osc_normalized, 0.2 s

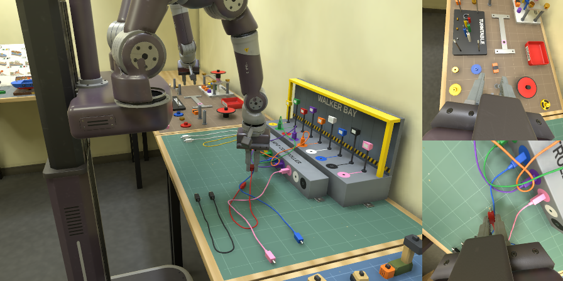R 382 -120 60, 4 10 -99, 90 -43 0, 13. L 346 559 186, 16 60 -78, 97 -23 3, 36. Base. Camera -2 -980 531, 26 89 -38, 96 -28 -1

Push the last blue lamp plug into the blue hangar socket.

[0.010, 0.031, -0.017, -0.002, 0.002, 0.211, 1.00, 0.000, 0.000, 0.000, 0.000, 0.000, 0.000, 0.24, 0.000, 0.000, 0.000]
